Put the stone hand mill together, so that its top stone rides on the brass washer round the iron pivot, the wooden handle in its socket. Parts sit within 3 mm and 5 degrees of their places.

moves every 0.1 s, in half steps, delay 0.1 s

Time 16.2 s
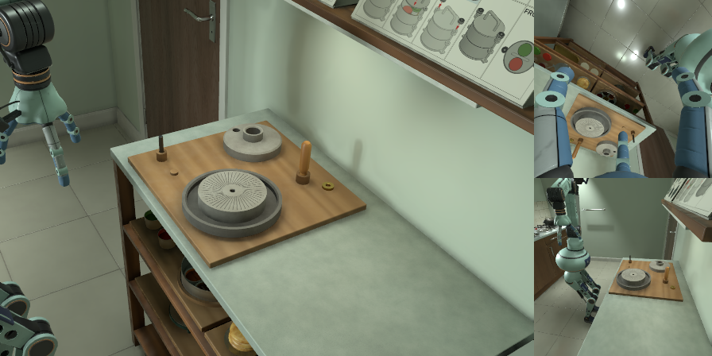C536 R409660479500600500440501580142t500418647i571541647m429541647e343582534

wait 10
B500499500
B502496500
B503492500
B505487500
B506483500
B508480500
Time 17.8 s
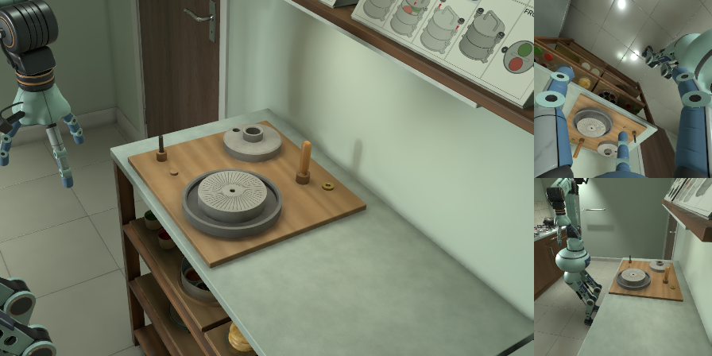C536 R412660477501600499440501580142t500418647i571541647m429541647e346582532

B509477501
B511474501
B512470500
B512468500
B513466501
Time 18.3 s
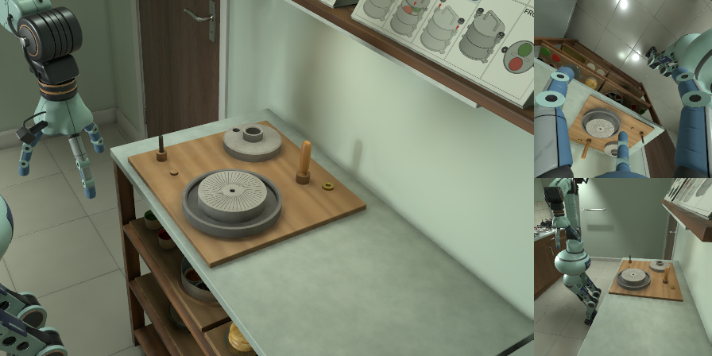C536 R424660470501600499440501580142t500418647i571541647m429541647e358582525

B514464501
B515463500
B515462500
B515461501
B515461501
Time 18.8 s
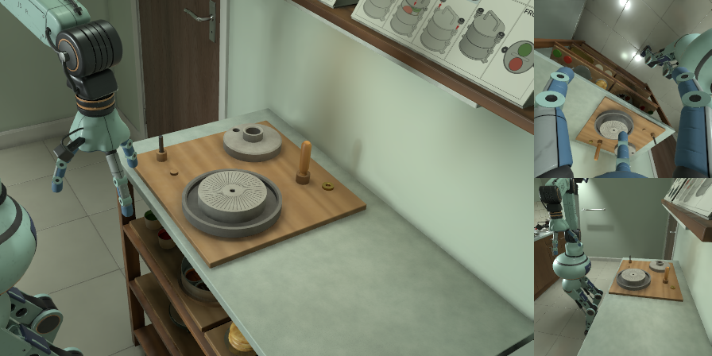C536 R442660459500600500440501580142t500418647i571541647m429541647e375582514

B515462500
B514463500
B514465501
B513467501
B512468500
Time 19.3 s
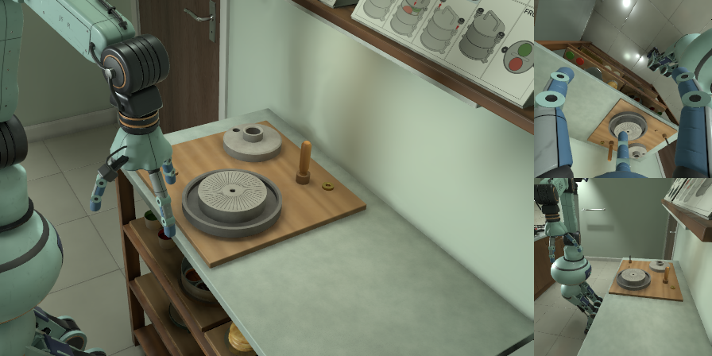C536 R461660447500600500439501580142t500418647i571541647m429541647e394582502

B511471500
B510474501
B509477501
B508480500
B507484500
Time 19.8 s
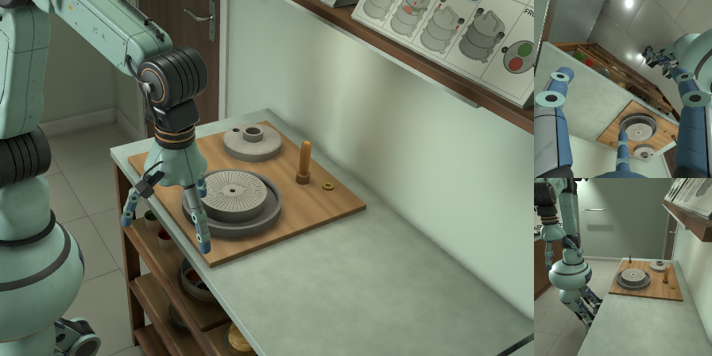C536 R475660439500600500439501579142t500418647i571541647m429541647e408582493

B505488500
B503492500
hold
hold
hold
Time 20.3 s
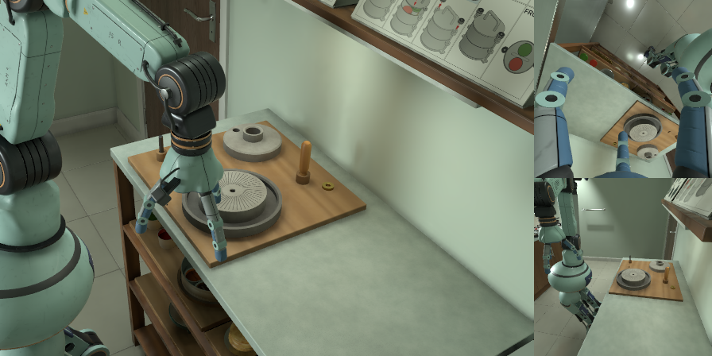C536 R480660435500600500439500579142t500418647i571541647m429541647e413582490

hold
hold
R501506516t500502500i498499500m502499500
R499512537500502500500t500512500i490494500m510494500
R498520568500504500500i490494500m510494500
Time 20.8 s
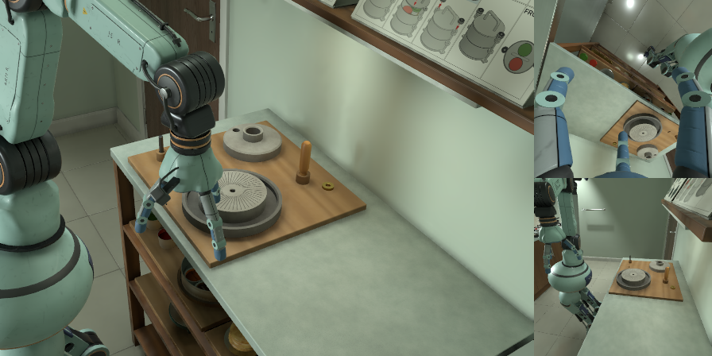C536 R480661437500600500439500579142t500419647i570541647m430541647e413582491

R496528591500506500500t500510499i491495499m509495499
R495532603500506500500t500507499i491495499m509495499
R493534606500506500500t500506500i490495500m510495500
R491534606502506500500t500506500i489494500m511494500
R489534606502506500500t500506500i489494500m511494500
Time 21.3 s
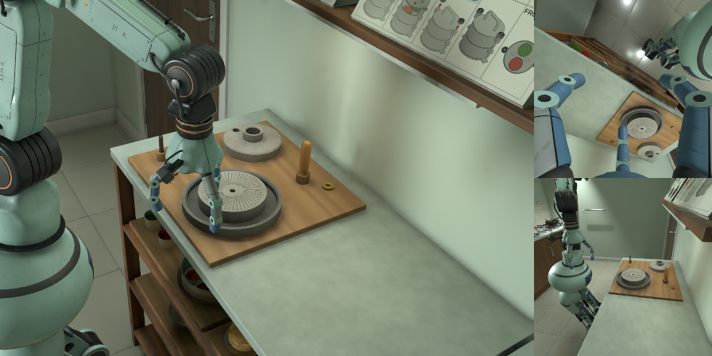C536 R479668461500600499443501582111t500435646i554531646m446531646e404580499

R487534607502506500500t500507500i490494500m510494500
R487534607502508500500t500508500i490494499m510494499
R485534605502508502500t500508500i490494495m510494495
R483534606502506502500t500509500i490494491m510494491
R483534606502506500500t500509500i488493487m512493487
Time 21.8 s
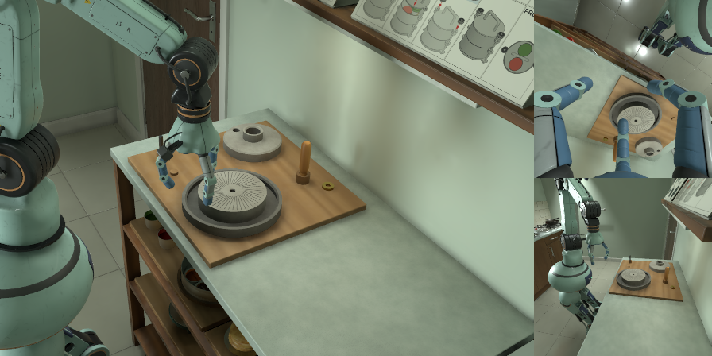C536 R475678490500600499449501586080t500445646i539522645m461522645e397579502

R481534606502506500500t500512496i491495491m509495491
R478534603502506500500t500512492i496498495m504498495
R476536603502506500500t500512489i498499498m502499498
R476536603502506500500t500511491i499499499m501499499
R475534605502506502500t500508498i494496497m506496497
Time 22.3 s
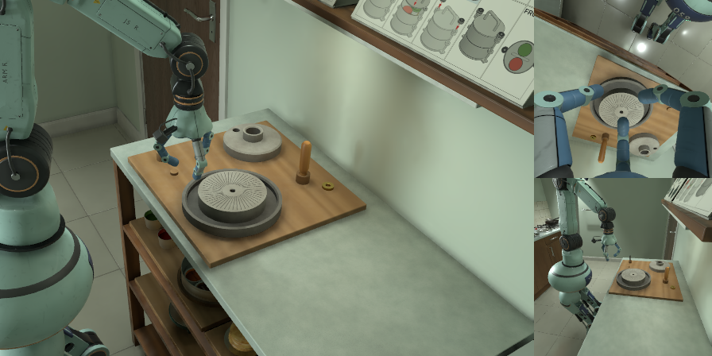C536 R470687518500600499454501589049t500463639i527516633m473516633e397579502

R473534604502506502500t500496503i500499500m500499500
R470536602502508500500t500498500
R468536603502508500500t500501496
R468534603502506502500t500505496i495498498m505498498
R466534601502506502500t500501498i500501500m500501500
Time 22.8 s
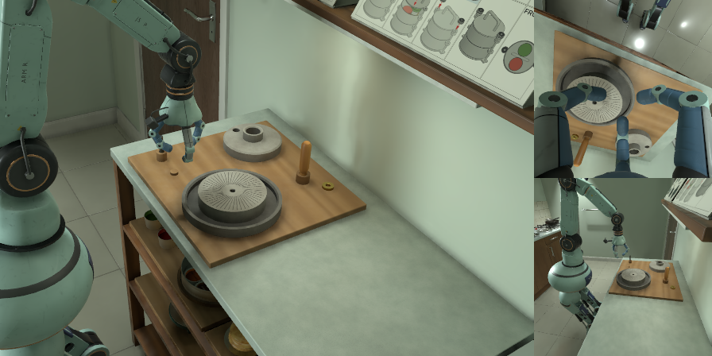C536 R461697546501600499460501591045t500467635i526514632m474514632e405581507

R464536603502506500500t500501498i498499499m502499499
R464536601502506500500t500500499i503502501m497502501
R462536602502506502500
R460538600502506502500i502501501
R459538596502506500500
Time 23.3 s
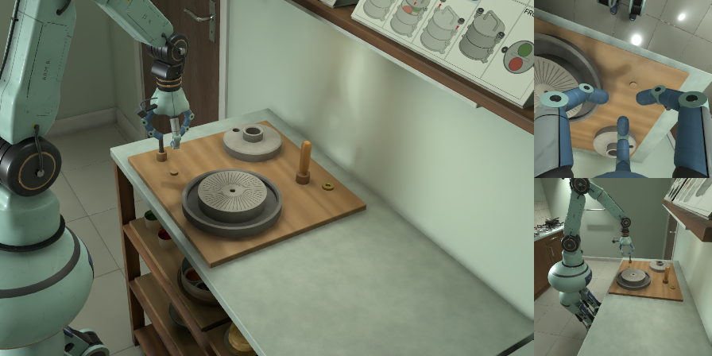C536 R451706573500600499465501594042t500470632i525514632m475514632e413585521

R459540590502506500500
R464538581502506502500
R476532554502504502500
R490524529
R496514511
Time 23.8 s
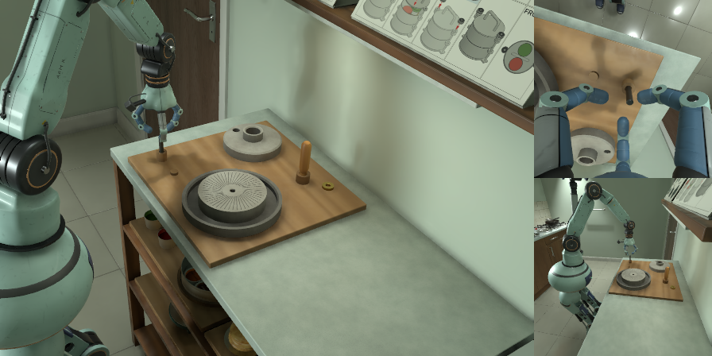C536 R441716595500600499470501595044t500470632i526515632m474515632e416593537

R499506504
hold
hold
hold
R502500508t500510500i490494500m510494500
R505504513
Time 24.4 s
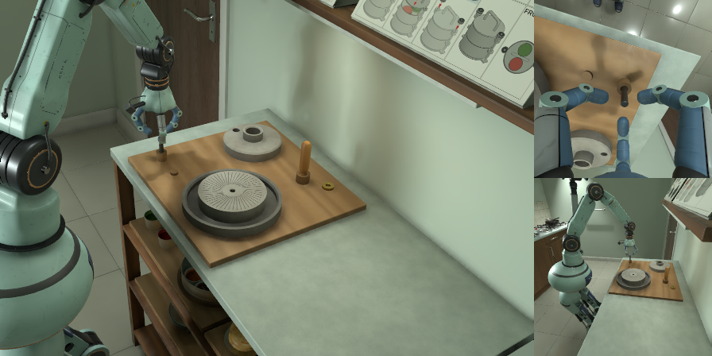C536 R441718597500600500470500595044t500470632i526515632m474515632e416594539

R504516511t500512500i490494500m510494500
R501530506t500509500i490494500m510494500
R500528502t500508500i496498500m504498500
R500520500t500507500i495497500m504497500
R500510500t500503500i497498500m503498500
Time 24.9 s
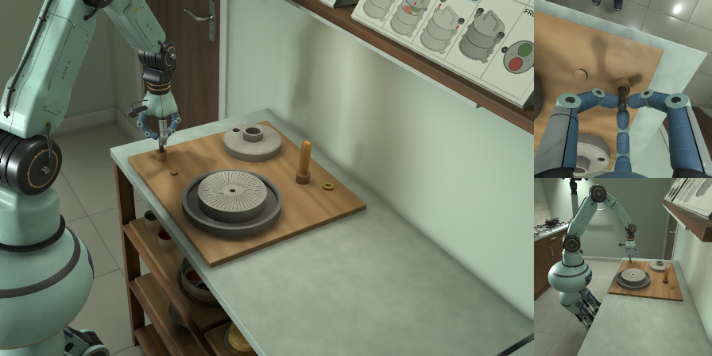C536 R441722599500600500470500595013t500485633i512507633m488507633e418597543

Rt500500499i497498499m503498499
Rt500503497i493496495m507496495
Rt500506494i489494491m511494491
Rt500506496i491495493m509496493
R500498500t500504497i492496494m508497495
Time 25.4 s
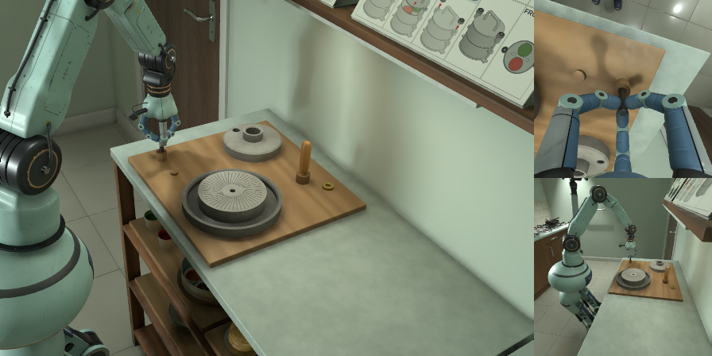C536 R441724599500600500470500595007t500488632i510505632m490505632e418598544

R500484500
R500470500500502500500
R502462498500504500500
R507456492500510500500
R524458477500526500500
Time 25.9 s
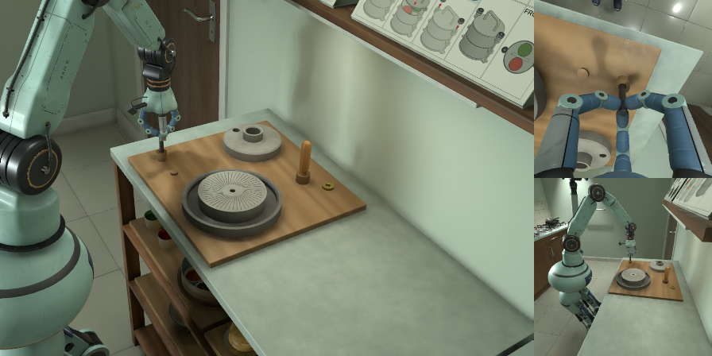C536 R441718599500600500471500596007t500488631i510505632m490505631e417595541

R544462456500542500500
R561468438500552500500
R567474431498558500500
R571478428498562500500
R572482426500562498500
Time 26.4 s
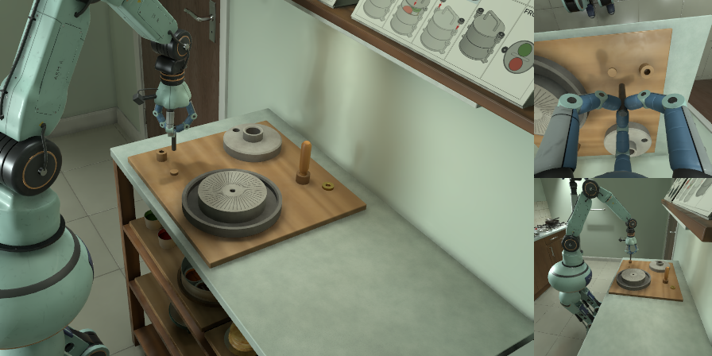C536 R453709586499600500509500600007t500488631i510505632m490505631e418590530

R572484426500562498500
R572486426498562500500
R572488426498560500500
R575490427498560498500
R573492428498562498500
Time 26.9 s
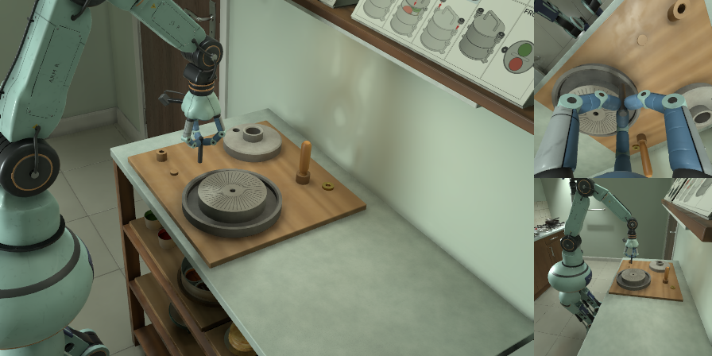C536 R473705566499600501563500578007t500488631i510505632m490505631e421588521

R571498428498560498500
R564506434500554498500
R552514446500546500500
R532520469500530500500
R512524489498512498500
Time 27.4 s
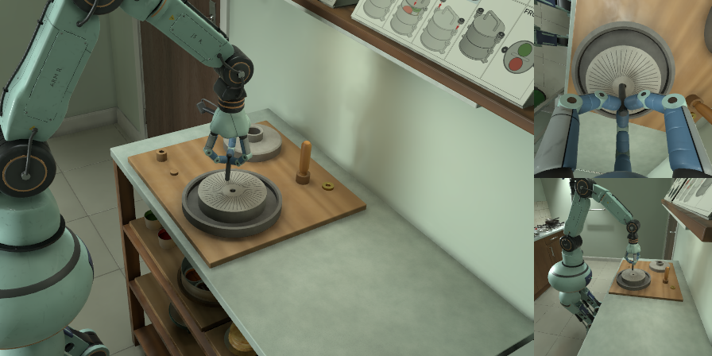C536 R491705548499600501593500536007t500488631i510505632m490505631e429590517

R502516500498504498500
hold
R500500500m507496495
hold
hold
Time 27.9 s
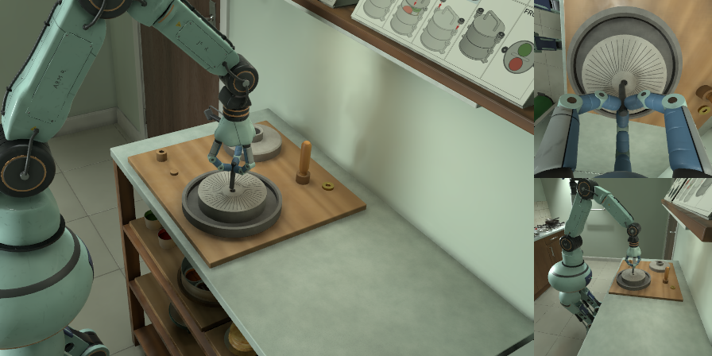C536 R493709547500600500595500530007t500488631i510505632m490505631e431592518

R499506504501500494500
R497514507501500487500
R497516505
R500518500
R502526500
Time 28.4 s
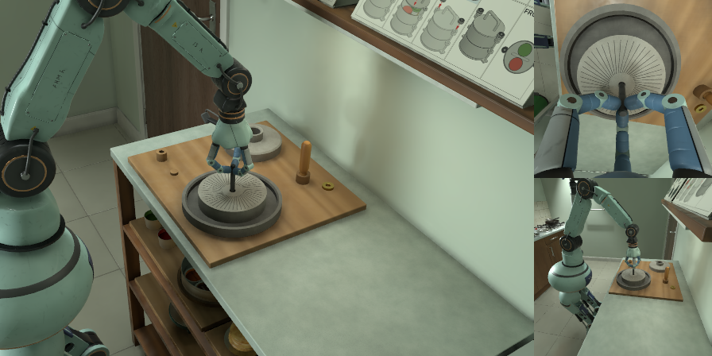C536 R493711547505600500595495530007t500488631i510505632m489505631e430591518

R500534500
R500530500
R500520500
R500510500t500504498i493495494
hold
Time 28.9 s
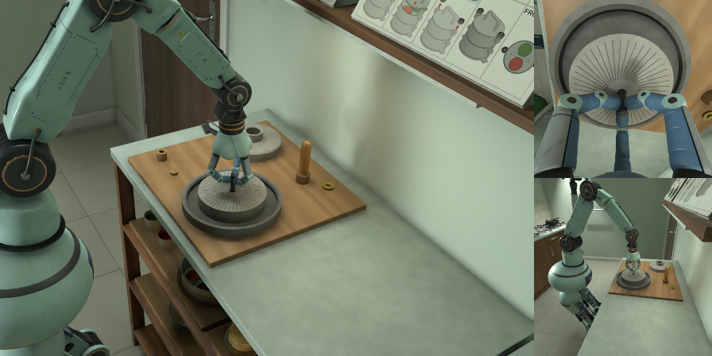C536 R493718547505600501595495530007t500488631i510505632m489505631e434594520

hold
R500498500t500503498i494496496m506497496
R500494500t500501500i498499499m502499499
R500480500t500499500i501501500m499501500
R502462502t500497500i503502500m497502500
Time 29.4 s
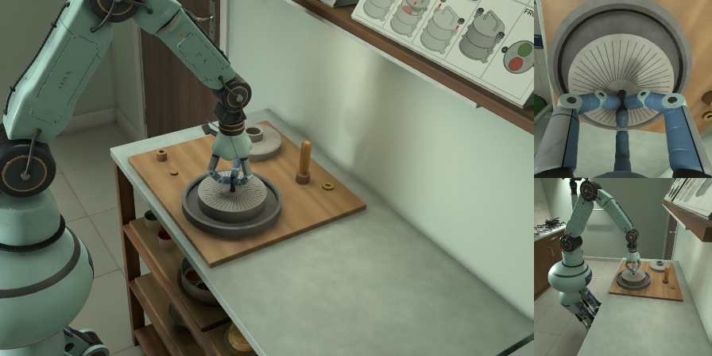C536 R493718548505600501595495530007t500488632i510504632m489505632e434594520

R511432504502502498500t500495500i504503500m496502500
R524414509502504498500t500483501i515510500m485509500
R552430522502506500500t500485501i513508500m487508500
R578460533502506500500t500490501m491507500
R598490541502504500500
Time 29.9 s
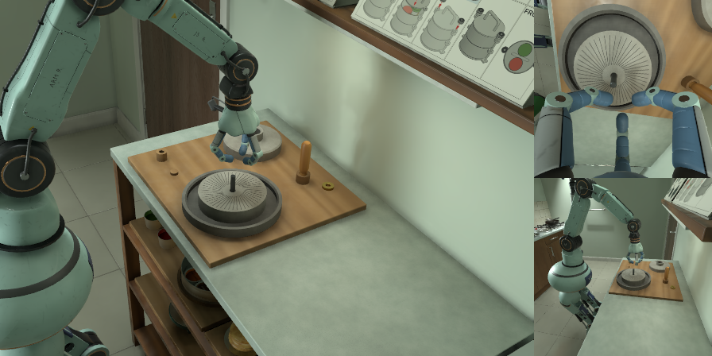C536 R498701550506600502596493527035t500473633i522512632m478512632e429591517

R603508542502504500500m499501501
R603516544502506498500t500500499
R605516544504506497500
R603518544504504497500
R603518544504504497500
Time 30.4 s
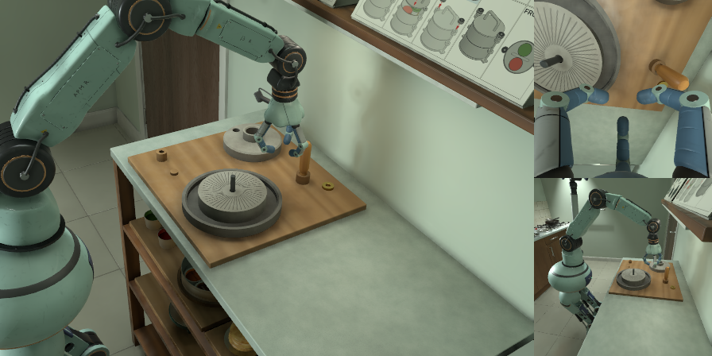C536 R526702561507600503597493522043t500470633i526514632m474515633e449606525

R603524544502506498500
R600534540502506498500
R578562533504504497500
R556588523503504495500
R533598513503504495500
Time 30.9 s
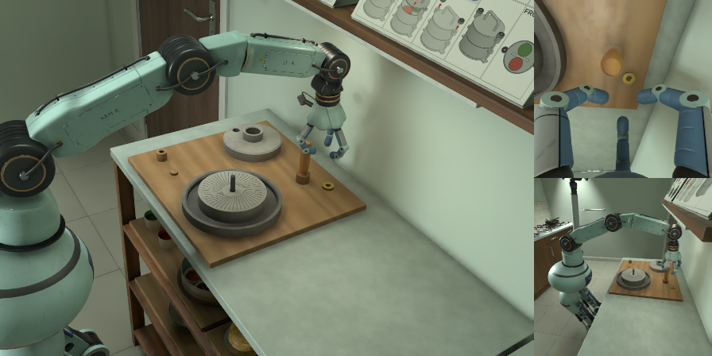C536 R551711572507600504598492518043t500470632i526514632m474515633e468639533

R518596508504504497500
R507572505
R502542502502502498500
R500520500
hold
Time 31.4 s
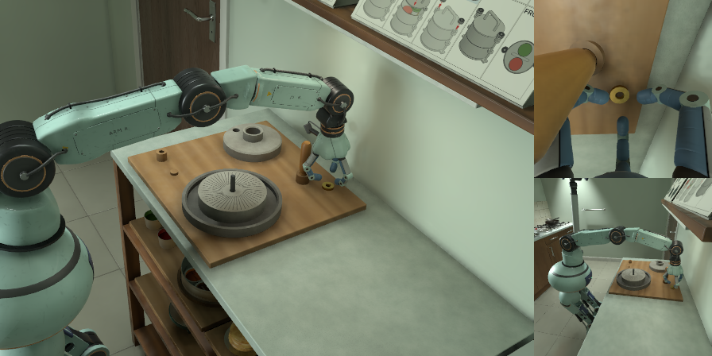C536 R556731574509599506598490515043t500470632i526514632m474515633e472655534

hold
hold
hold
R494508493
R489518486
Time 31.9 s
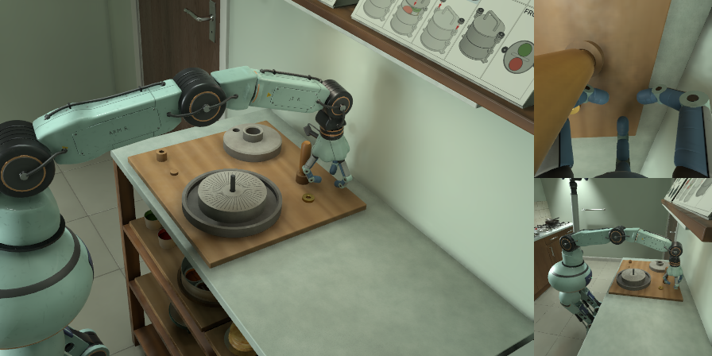C536 R556732574510599506598490514043t500470632i526514632m474515633e472654534

R492524489
R497524496
R500518500
R500506500
Rt500500501
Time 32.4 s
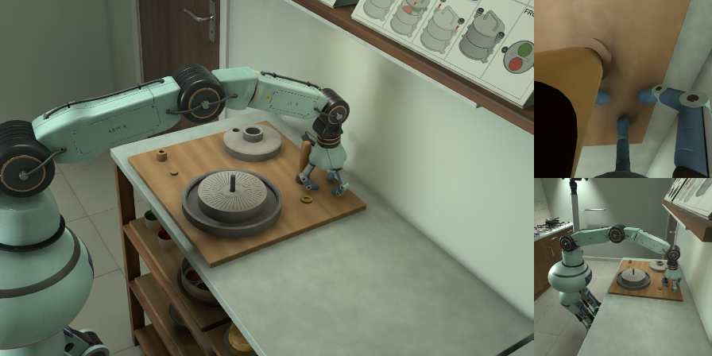C536 R554737572510599506598490514043t500471632i526514632m474515633e472652534

hold
R502502500
R509496502
R517488503t500499502
R525478501t500500501
R528472498
